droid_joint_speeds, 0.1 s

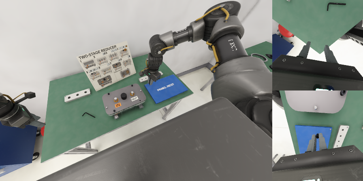R joints 104 39 -123 112 -64 1 -128, 479 -293 137, 0 -1 -100, 95 32 0, 11. L joints 114 56 -123 122 -72 5 95, 430 380 192, 0 -1 -100, -85 -53 0, 48. Torso joints 800. Base. Camera 116 -28 664, 53 -22 -82, -38 -92 0

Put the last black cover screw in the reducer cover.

[0.05, -0.27, 0.05, 0.45, 0.03, -0.09, -0.66, 1.00, -0.03, -0.01, -0.01, 0.00, 0.02, -0.03, 0.01, 0.57, 0.013, 0.000, 0.000, 0.00]
